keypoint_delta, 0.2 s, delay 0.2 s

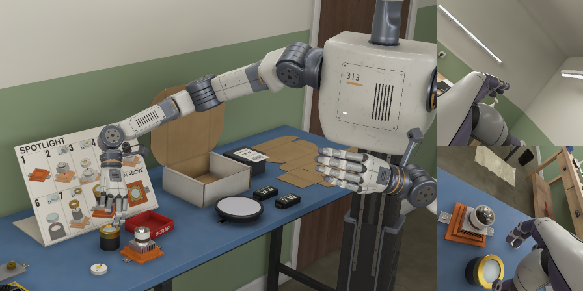R -258 938 1872, -17 98 -2, 39 5 -92, 63, tips 15 8 124, 23 86 125, 6 85 125, -10 41 66, -22 39 60. L 232 521 1340, -96 -10 24, 19 39 90, 96, tips 15 12 123, 21 -106 124, 4 -106 125, -13 -107 122, -28 -104 102. Base. Camera 1043, 2 35 93, 100 -4 0

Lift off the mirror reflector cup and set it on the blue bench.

R562490486494498486465494508t500513499i500492500m500493499r500500498l500501498 L500500500 B500500500
